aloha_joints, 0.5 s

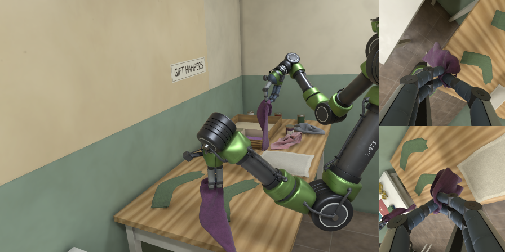R joints 40 36 97 82 -115 128, 560 -413 1152, 20 41 -89, -39 -80 -46, 0, tips 0 -14 142, 12 0 144, -12 -1 146. L joints 28 19 116 60 -112 131, 525 318 1069, 13 -20 -97, 52 -82 24, 0, tips 0 9 144, 12 -4 146, -12 -4 146. Torso joints 653. Base. Camera 163 1040 1500, 49 -82 -29, -87 -49 -8
[0.490, 0.332, 2.033, 1.051, -1.952, 2.283, 0.00, 0.000, 0.009, 0.144, 0.012, -0.004, 0.146, -0.012, -0.004, 0.146, 0.701, 0.631, 1.689, 1.426, -2.011, 2.237, 0.00, 0.000, -0.014, 0.142, 0.012, 0.000, 0.144, -0.012, -0.001, 0.146, 0.653, 0.000, 0.000, 0.000]

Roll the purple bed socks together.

[0.496, 0.336, 2.030, 1.048, -1.951, 2.289, 0.00, 0.000, -0.013, 0.132, 0.012, 0.014, 0.136, -0.012, 0.014, 0.136, 0.701, 0.631, 1.689, 1.426, -2.011, 2.236, 0.00, 0.000, 0.003, 0.134, 0.012, -0.014, 0.137, -0.012, -0.018, 0.136, 0.653, 0.000, 0.000, 0.000]
